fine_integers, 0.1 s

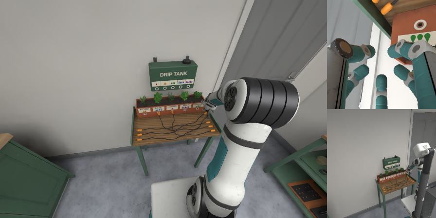R 625 -279 159, 58 -41 -70, 81 30 50, 40, tips 0 -28 146, 27 -9 146, 16 22 146, -16 22 147, -26 -9 146. Base. Camera 24 174 732, 72 -10 -68, -14 -99 0
62495,-27898,15941,15091,18052,876,3965,0,-2828,14632,2687,-881,14629,1638,2219,14640,-1605,2248,14691,-2634,-878,14625,0,0,0

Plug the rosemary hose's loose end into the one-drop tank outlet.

61654,-28474,15206,15515,18224,492,4016,0,-2866,14639,2753,-927,14607,1651,2222,14636,-1563,2190,14682,-2640,-845,14614,-5,4,1
